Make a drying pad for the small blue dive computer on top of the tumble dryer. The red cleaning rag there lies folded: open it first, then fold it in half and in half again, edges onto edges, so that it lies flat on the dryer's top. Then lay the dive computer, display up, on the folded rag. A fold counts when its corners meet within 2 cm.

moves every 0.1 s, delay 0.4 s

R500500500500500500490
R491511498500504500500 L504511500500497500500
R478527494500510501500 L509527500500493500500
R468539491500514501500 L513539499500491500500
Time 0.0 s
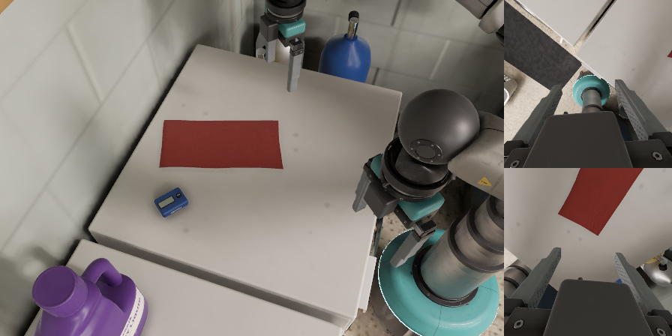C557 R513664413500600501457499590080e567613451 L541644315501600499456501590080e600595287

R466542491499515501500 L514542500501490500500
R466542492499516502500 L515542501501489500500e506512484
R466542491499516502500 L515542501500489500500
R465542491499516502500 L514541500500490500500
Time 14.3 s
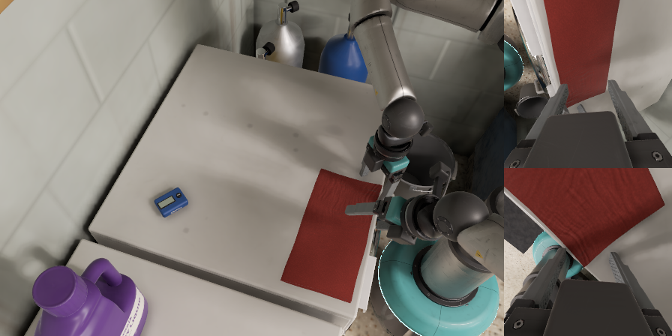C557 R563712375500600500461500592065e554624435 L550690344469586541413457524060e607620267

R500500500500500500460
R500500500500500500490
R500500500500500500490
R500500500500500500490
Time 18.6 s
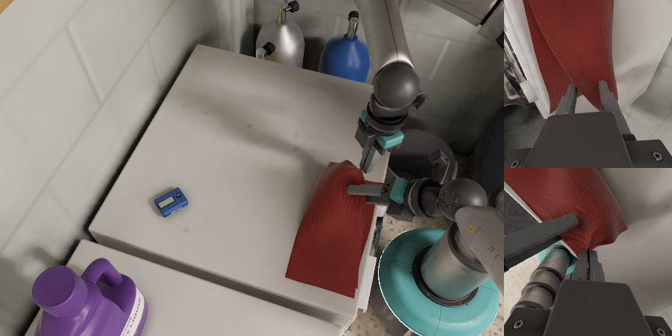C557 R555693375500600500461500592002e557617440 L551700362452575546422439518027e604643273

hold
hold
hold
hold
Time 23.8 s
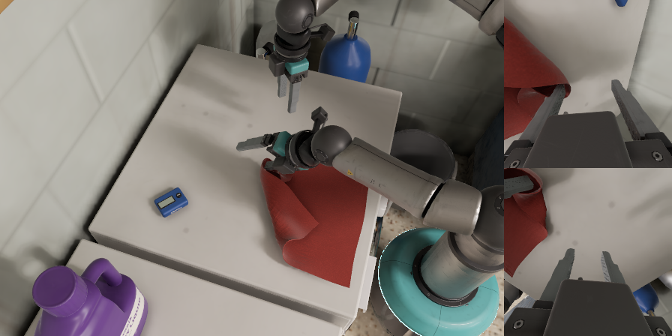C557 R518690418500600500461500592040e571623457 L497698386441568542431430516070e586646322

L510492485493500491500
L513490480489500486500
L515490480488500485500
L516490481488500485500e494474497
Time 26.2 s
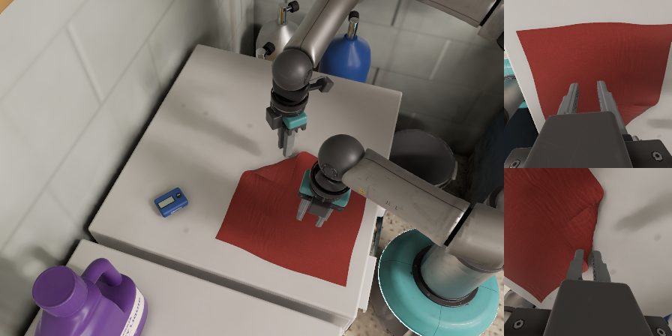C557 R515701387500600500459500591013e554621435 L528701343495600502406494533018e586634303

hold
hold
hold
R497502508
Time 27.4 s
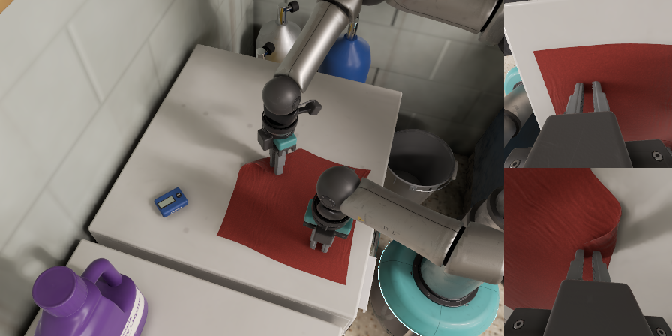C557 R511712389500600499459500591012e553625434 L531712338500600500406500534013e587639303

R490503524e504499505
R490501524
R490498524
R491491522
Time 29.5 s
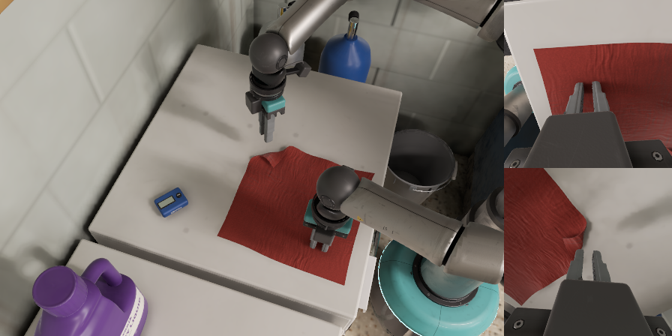C557 R508698396500600500458500591013e556620438 L531712339500600500406500534013e587639303

R500527501
R496523507
R493513514e501504503
R490504520e504499508
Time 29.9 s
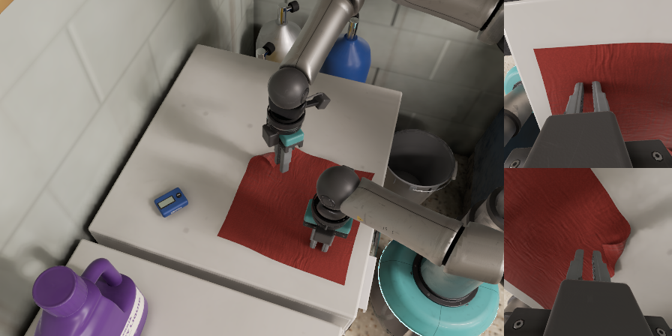C557 R514704382500600500458500591013e552622432 L531712339500600500406500534013e587639303

R488500522
R488500523
R489500523
R489500523
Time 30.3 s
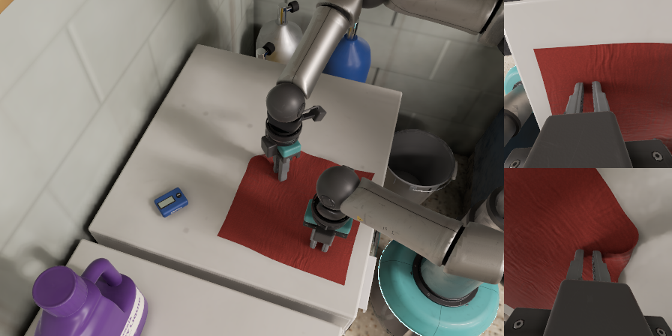C557 R512712387500600500458500591013e553625433 L531712339500600500406500534013e587639303

R489500523
R488500523
R488500523
R489498522
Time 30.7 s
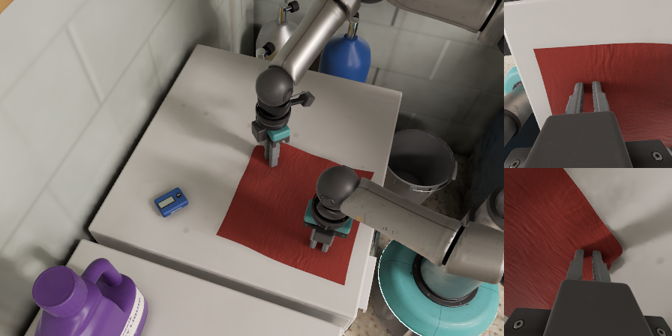C557 R508712395500600500458500591013e554625436 L531712339500600500406500534013e587639303

R490492520
R491483517
R495470510e504488506
R498462503e505484506
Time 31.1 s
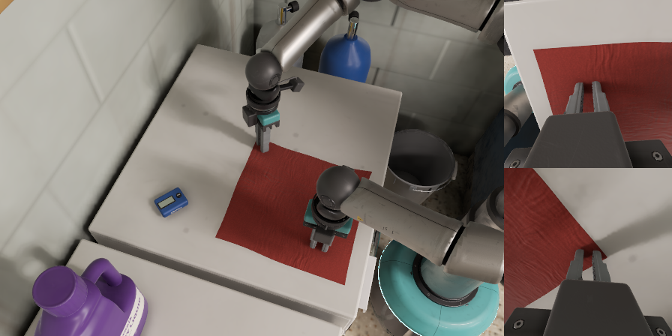C557 R503712405500600500458500591013e556627438 L531712339500600500406500534013e587639303

R500473500
hold
R500500500
hold
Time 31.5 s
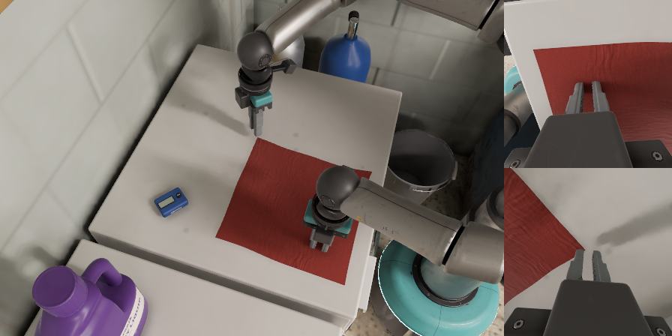C557 R500705412500600500458500591013e557624441 L531712339500600500406500534013e587639303

hold
hold
R513501488500493500500
R526502477500486500500
R532501472500483500500
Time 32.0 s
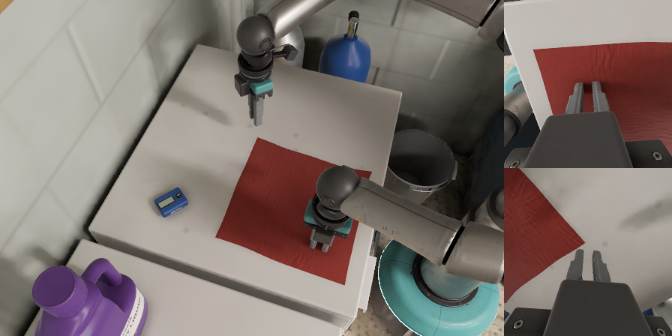C557 R500698412500600500458500591013e558622442 L531712339500600500406500534013e587639303

R532501472500484500500
R532502472500484500500
R532502472500483500500e499496498
R532502473500483499500
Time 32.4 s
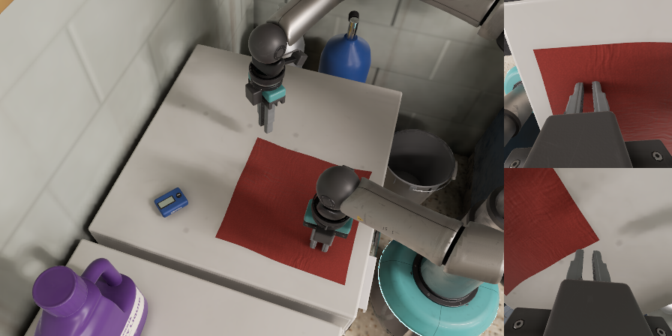C557 R507698406500600500447500585013e559622444 L531712339500600500406500534013e587639303

R532502472500483499500
R533502472500483500500
R532502472500483500500
R532503472500483499500
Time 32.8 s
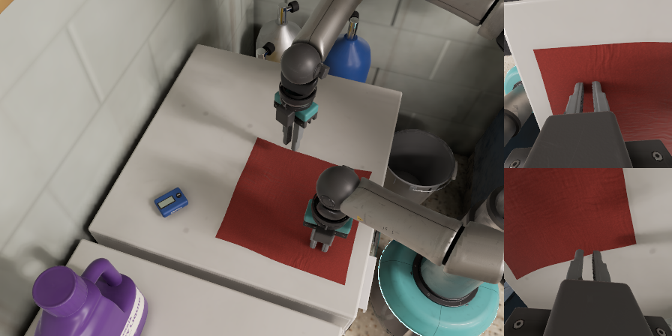C557 R521699394500600500428499569013e560621445 L531712339500600500406500534013e587639303

R530508473500484499500
R522521480499488500500e490503483
R513534488499493500500
R506532495
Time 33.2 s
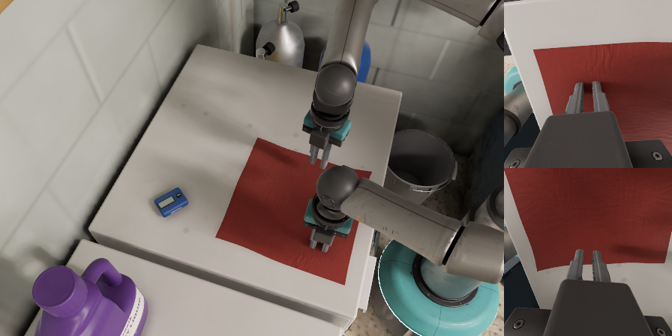C557 R536700380500600501411499546013e557620440 L531712339500600500406500534013e587639303

R502522499
R500510500500500500500
hold
hold
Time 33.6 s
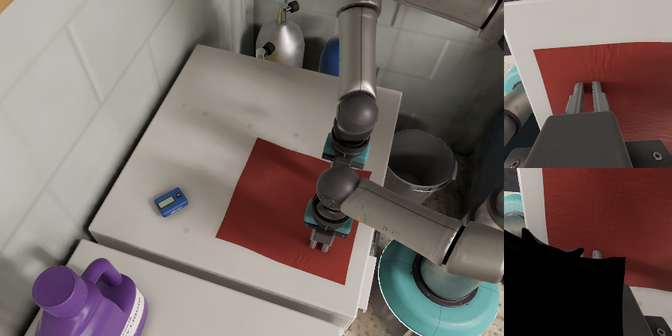C557 R543711374500600500406500534013e553623434 L531712339500600500406500534013e587639303

R507505499 L506502497
R514504496 L513502494
R520504495 L517502492
R522504495 L518502493
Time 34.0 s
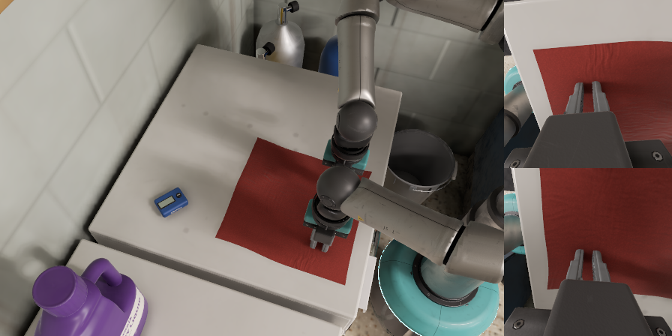C557 R543712374500600500406499534013e553624433 L531712339500600500406500534013e587639303

R522504495 L518502493
R522504495 L519502493
R522504495 L519502492
R520504495 L517502493
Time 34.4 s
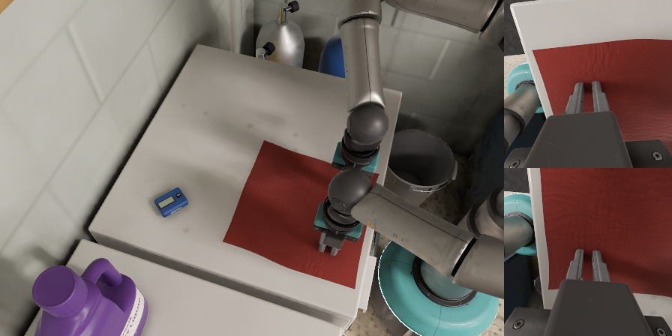C557 R548712372499600500406499534013e553624433 L536712336500600500406500534012e589638298

R513504497e497500492 L511502495e503501492
L505502498e502501496
Le500500499
R502504501
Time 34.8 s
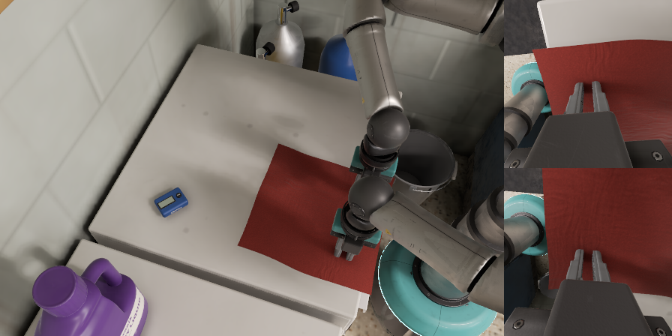C557 R557712369499600500406499534013e551625430 L544713334499600500406500534012e592638290

hold
hold
R505490500502500504540 L503488499502500504540
R508477499504500508540 L507475498503500509540
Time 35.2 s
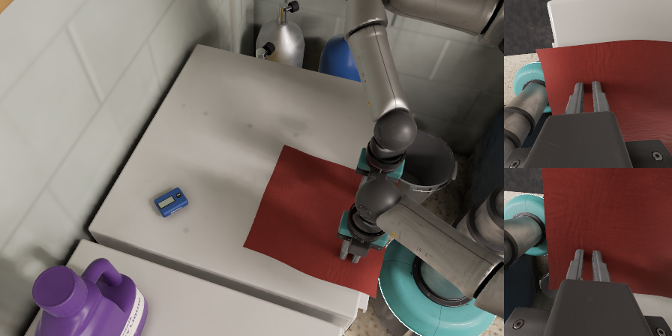C557 R559712368499600500406499534013e551625429 L546713333500600500406500534012e593638287

R510477497505500514540 L509475496505500514540
R511487497506500516540 L511487496506500516540
R511494496507500517540 L512494496507500517540
R511496496507500518536 L513496495507500518539
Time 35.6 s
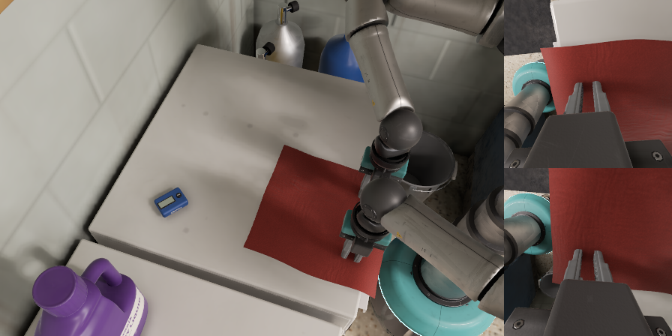C557 R560709368496600502406495534021e551624428 L547709333496600501406496534019e594637285

R512497495507500518500 L513496496507500518500
R512497495507500518500 L512497496506500517500
R512496496506500518500 L512497496506500517500
R511496497505500517500e513508437 L511497496506500517500e532512482
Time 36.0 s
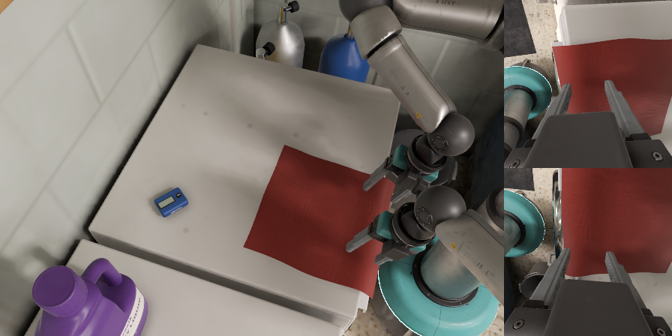C557 R564704366473596510410471532057e547621414 L551704331472596510410470532055e603635271

R507498498504500511500e512502458 L507498498504500511500e522509489
R502499499e505499484 L502499499e508504497
R500500501500501500500 L499500501
hold
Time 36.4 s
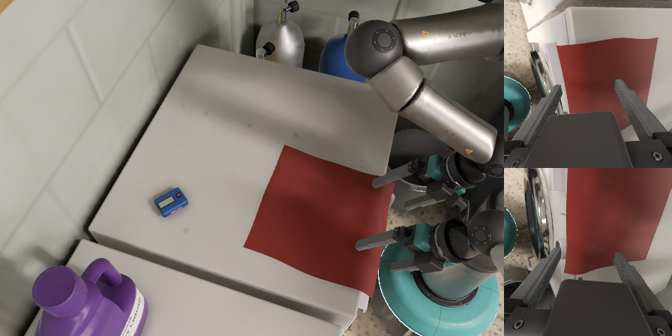C557 R570702364446582519423443528080e548625381 L557702329446582520423443527080e620641258

hold
R498514501502500506480e509506477 L498513500502500506480
R495526502504500512500e517517462 L496524501505500512500e510515500
R492528501505499513500 L495527501505500513500e524538502
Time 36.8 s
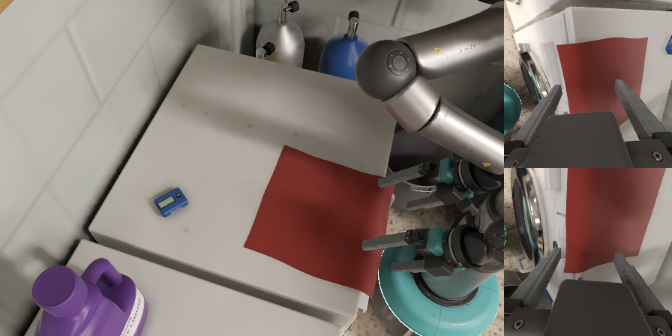C557 R571702364443580521425439528080e550625376 L558702329443580521425440527080e623642257

R488522504504500510500 L491521503504500510500e524543506
R486511506 L489512504502499505500e510527507
R487500504 L487500504e494506505
R492491503 L492492503500500501500
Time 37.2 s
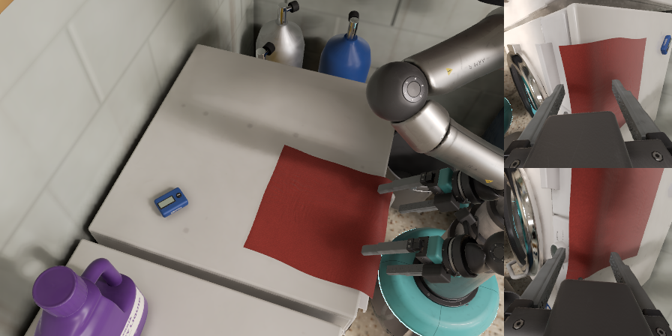C557 R569710364433570524434429524060e555631365 L556709329434571525433429524062e628651258

R498486501 L498488501
R501490500 L501491499
hold
hold
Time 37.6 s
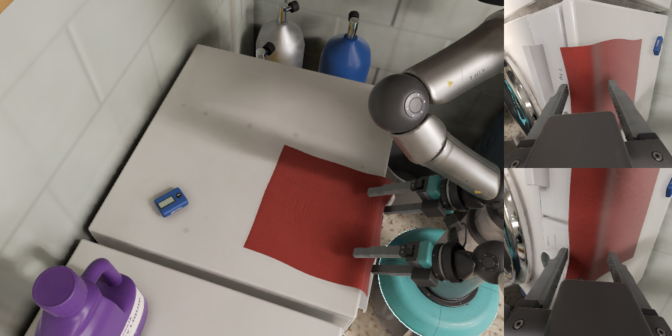C557 R564712366430567526437426523060e554633366 L552712331430567526437426522060e629657260

R500500500
R501500500 L501500500
R504501498 L504501499
R509503497 L508503497
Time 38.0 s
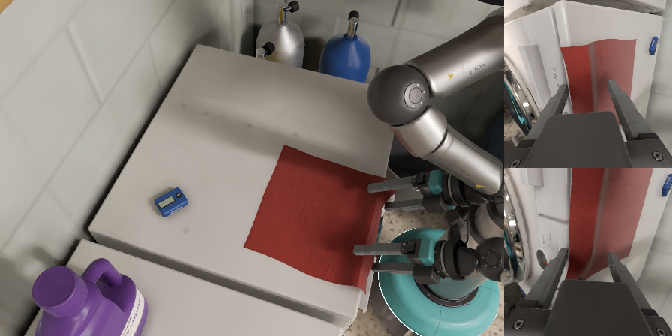C557 R564709366430567526437426523060e554629367 L552709331430567526437426522060e629656259

R511504496e509507487 L510504496
R511504496e509502485 L510505496
R509506497e511503485 L509506497
R507509498e508505489 L507509498
R504511499500500500500e506506492 L504511499
